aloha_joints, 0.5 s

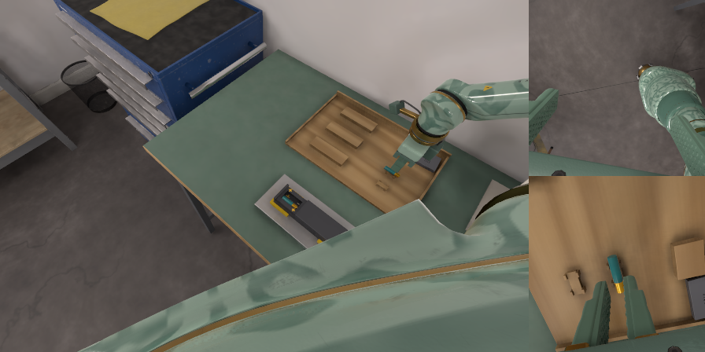R joints 74 87 -113 106 -121 59 -14, 283 -485 918, 0 0 -100, 41 -91 0, 15. L joints 9 134 -10 99 164 -101 31, 328 492 1335, 0 0 -100, 0 -100 0, 110. Torso joints 461. Base. Head -23 60. Camera 92 -26 1481, 46 -20 -87, -40 -92 0
[0.164, 2.334, -0.171, 1.730, 2.863, -1.755, 0.541, 1.00, 1.285, 1.512, -1.977, 1.850, -2.113, 1.024, -0.253, 0.14, 0.461, 0.000, 0.000, 0.000, -0.406, 1.051]

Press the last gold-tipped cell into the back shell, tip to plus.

[0.164, 2.334, -0.171, 1.730, 2.863, -1.755, 0.541, 1.00, 1.229, 1.455, -1.996, 1.793, -2.108, 0.928, -0.189, 0.14, 0.461, 0.000, 0.000, 0.000, -0.405, 1.050]
